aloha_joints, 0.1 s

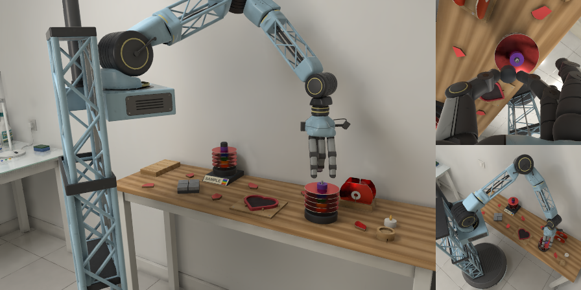R joints -14 62 -45 106 -113 -43 -130, 659 -213 997, 1 0 -100, -51 -86 0, 28, tips 0 -27 175, 30 94 176, 0 25 178, -30 95 177. Torso joints 757. Camera -195 -1181 1403, 42 87 -25, 90 -44 -3
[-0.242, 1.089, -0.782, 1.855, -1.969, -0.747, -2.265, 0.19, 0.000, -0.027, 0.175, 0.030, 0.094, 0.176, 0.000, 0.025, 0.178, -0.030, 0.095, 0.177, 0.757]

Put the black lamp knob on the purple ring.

[-0.213, 1.076, -0.787, 1.848, -1.994, -0.756, -2.333, 0.09, 0.000, -0.021, 0.173, 0.030, 0.094, 0.177, 0.000, 0.013, 0.175, -0.030, 0.095, 0.177, 0.756]
